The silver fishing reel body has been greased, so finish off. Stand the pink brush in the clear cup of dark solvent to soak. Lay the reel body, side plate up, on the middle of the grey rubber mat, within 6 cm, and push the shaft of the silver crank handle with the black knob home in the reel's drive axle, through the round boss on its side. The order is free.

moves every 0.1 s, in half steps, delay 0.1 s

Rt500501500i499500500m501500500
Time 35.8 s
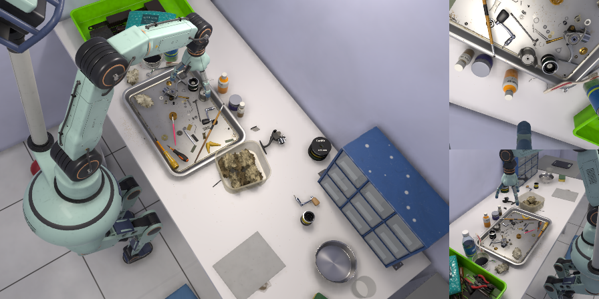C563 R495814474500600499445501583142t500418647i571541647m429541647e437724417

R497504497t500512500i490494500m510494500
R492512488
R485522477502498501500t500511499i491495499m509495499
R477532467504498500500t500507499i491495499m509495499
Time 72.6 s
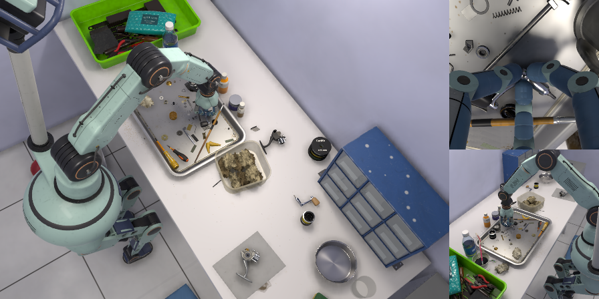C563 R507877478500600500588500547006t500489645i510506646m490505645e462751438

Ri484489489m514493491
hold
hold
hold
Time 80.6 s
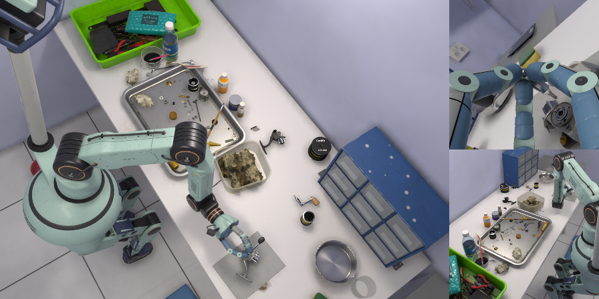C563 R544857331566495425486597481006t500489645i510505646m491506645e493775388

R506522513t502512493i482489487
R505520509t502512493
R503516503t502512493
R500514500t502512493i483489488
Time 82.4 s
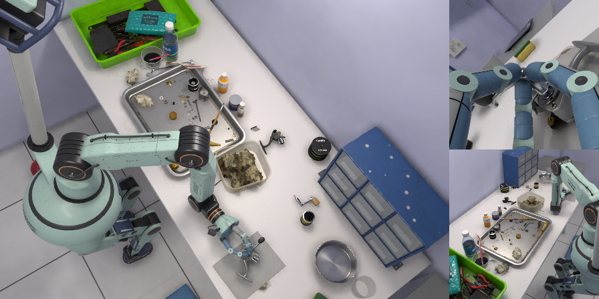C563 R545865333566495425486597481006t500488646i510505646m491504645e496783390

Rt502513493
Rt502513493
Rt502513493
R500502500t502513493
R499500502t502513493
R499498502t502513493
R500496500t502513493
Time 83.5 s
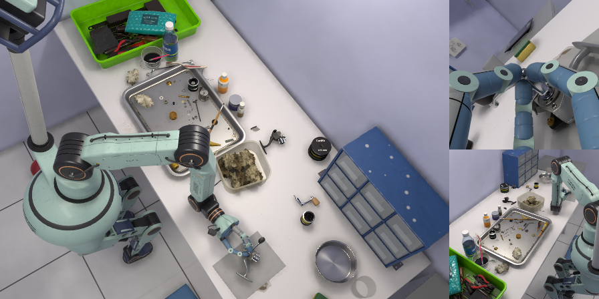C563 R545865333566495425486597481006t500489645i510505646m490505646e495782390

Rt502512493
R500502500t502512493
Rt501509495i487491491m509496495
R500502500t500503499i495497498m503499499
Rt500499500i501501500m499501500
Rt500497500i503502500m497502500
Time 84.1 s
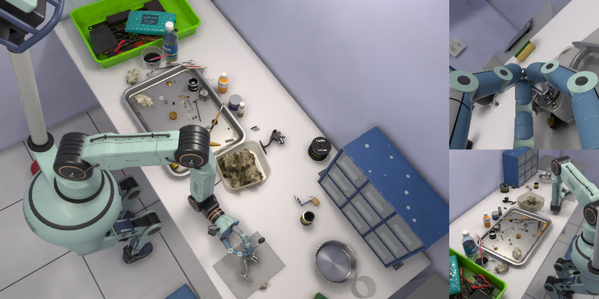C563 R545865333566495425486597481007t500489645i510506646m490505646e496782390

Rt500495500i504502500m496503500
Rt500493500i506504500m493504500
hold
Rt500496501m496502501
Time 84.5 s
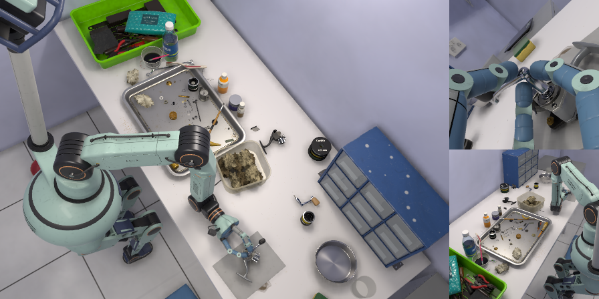C563 R545865333566495425486597481016t500484646i514508646m486508646e496782390

R499500502
R495500507503500503500
R491498512508500507500
R484492519515500512500
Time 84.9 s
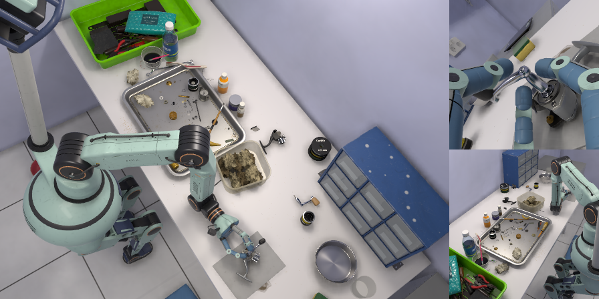C563 R544865333566496425485597482025t500480647i518510646m482510647e495782390

R477484525519500516500
R477454525522500520500
R481422520522500520500
R484410517520500519500
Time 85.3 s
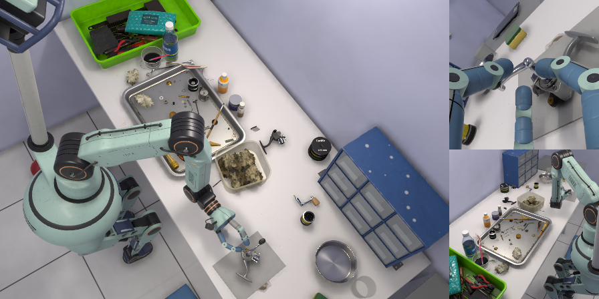C563 R540861338566514426474596494025t500480647i518511646m482510647e489766394

R486416514517500516500
R489438511513500511500
R495462507508500507500
R499482502505502504500
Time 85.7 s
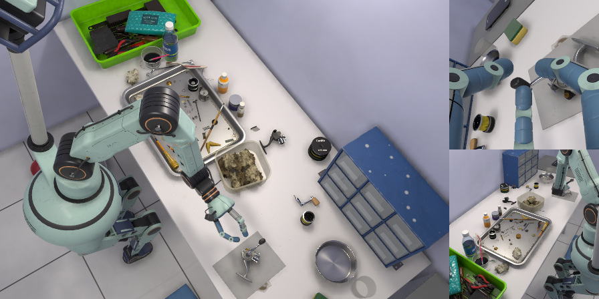C563 R537844342564530429463593506025t500480647i518511646m482510647e472742396

hold
R500500500500500500500
hold
hold
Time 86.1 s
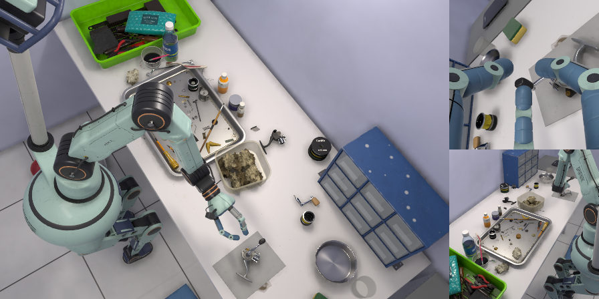C563 R536842342563533429462592508025t500480647i518511646m482510647e469740396

hold
hold
hold
hold
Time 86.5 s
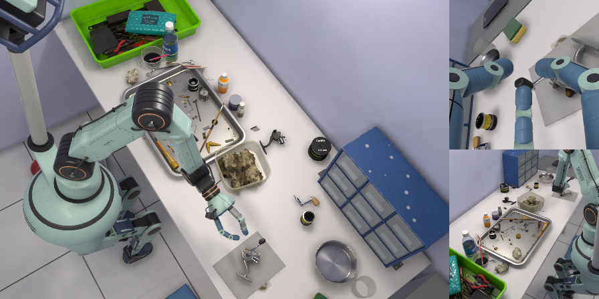C563 R536842342563533429462592508025t500480647i518511646m482510647e469740396

hold
hold
hold
hold
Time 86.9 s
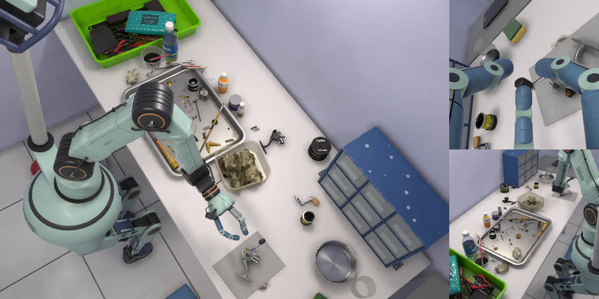C563 R536842342563533429462592508025t500480647i518511646m482510647e469740396

done
